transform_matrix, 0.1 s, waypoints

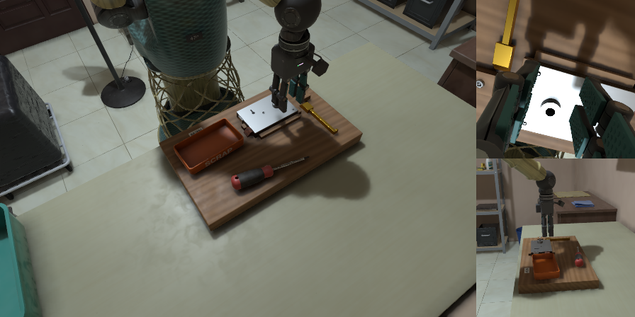R 672 115 113, 0 0 -100, 17 -99 0, 42. Base. Camera 1142 -181 640, -54 17 -82, 38 92 -6
matrix: 0.986 0.170 0.003 0.672 0.170 -0.986 0.003 0.115 0.003 -0.003 -1.000 0.113; gripper: 0.042
base: 0.000 0.000 0.000

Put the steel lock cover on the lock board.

matrix: 0.986 0.166 0.007 0.645 0.166 -0.986 0.005 0.106 0.008 -0.004 -1.000 0.108
